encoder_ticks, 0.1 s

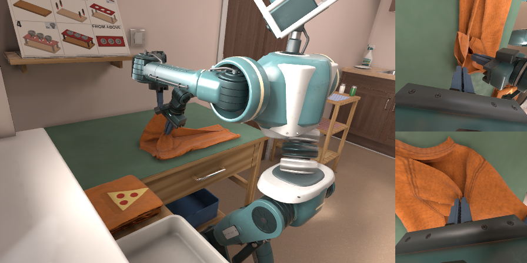R joints 85 -14 -103 74 63 -77 -4, 460 160 62, 42 2 -91, 90 14 42, 3. L joints 94 23 -95 66 100 -99 -61, 533 153 154, -21 6 -98, -95 24 22, 2. Torso joints 353. Base. Camera -413 746 516, 69 -60 -39, -63 -77 7
3011,1890,878,2886,2760,1171,2002,3,3114,2307,968,2799,3189,918,1355,2,353,0,0,2048

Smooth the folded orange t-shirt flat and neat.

3006,1888,879,2876,2766,1172,1991,5,3114,2307,968,2798,3189,918,1355,0,353,0,0,2048
